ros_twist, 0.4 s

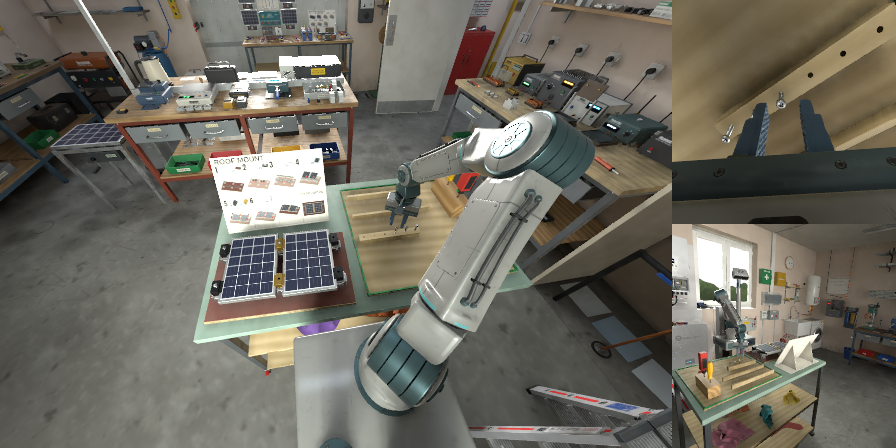R 504 -181 102, -1 0 -100, 50 87 0, 29. Base. Camera 0 137 737, 64 -11 -76, -17 -99 0

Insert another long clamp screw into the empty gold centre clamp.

twist: {linear: {x: -0.001, y: -0.005, z: 0.001}, angular: {x: 0.00, y: 0.00, z: 0.00}}
gripper: {position: 0.029}
cmd_vel: {linear: {x: 0.000, y: 0.000}, angular: {z: 0.000}}
